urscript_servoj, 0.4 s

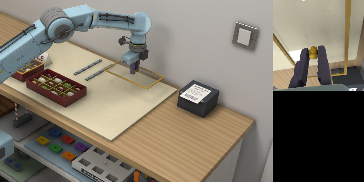R joints 29 52 4 53 -30 90 39, 652 -301 975, 0 0 -100, 100 -1 0, 17. Torso joints 478. Camera -643 -1139 1850, 71 45 -54, 58 -81 8
servoj([0.5031, 0.8996, 0.0759, 0.9289, -0.5211, 1.5653, 0.6796])
rq_move(196)
set_torso([0.478])

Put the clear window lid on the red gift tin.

servoj([0.4944, 0.6638, 0.1062, 1.3908, -0.4313, 1.2888, 0.8444])
rq_move(255)
